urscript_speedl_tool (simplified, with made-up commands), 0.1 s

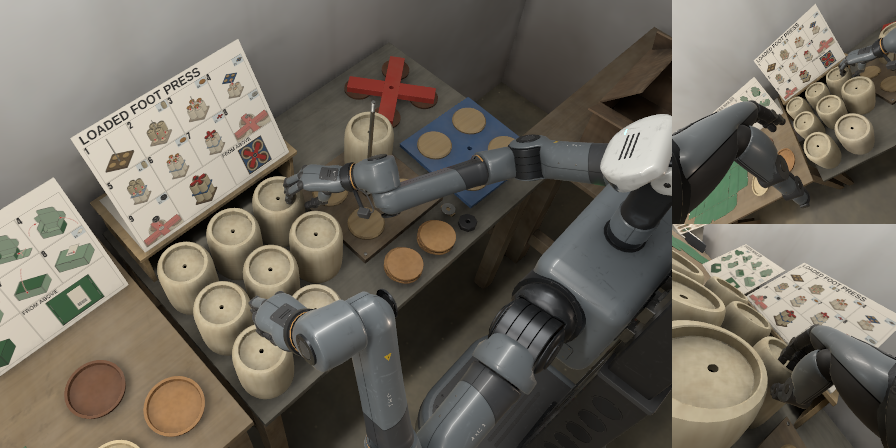R -81 1262 864, -44 89 7, -88 -45 15, 29, tips 16 24 123, 26 69 125, 6 70 125, -13 40 66. L -71 975 410, 0 100 0, 72 0 -70, 96, tips 17 13 122, 29 -106 123, 6 -107 125, -13 -40 67. Base. Camera 1399, 0 84 53, 100 0 0

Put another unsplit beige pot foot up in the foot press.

right: speedl(in_tool([0.000, 0.000, 0.000, 0.00, 0.00, 0.00]), a=5)
right: rq_move(188)
right: set_thumb([-0.001, 0.031, 0.000])
right: set_index([0.003, -0.021, 0.000])
right: set_middle([0.000, -0.027, 0.007])
right: set_ring([0.000, 0.000, 0.000])
left: speedl(in_tool([0.000, 0.000, 0.000, 0.00, 0.00, 0.00]), a=5)
left: rq_move(0)
left: set_thumb([0.000, 0.000, 0.000])
left: set_index([0.000, 0.000, 0.000])
left: set_middle([0.000, 0.000, 0.000])
left: set_ring([0.000, 0.000, 0.000])
set_base([0.000, 0.000, 0.00])
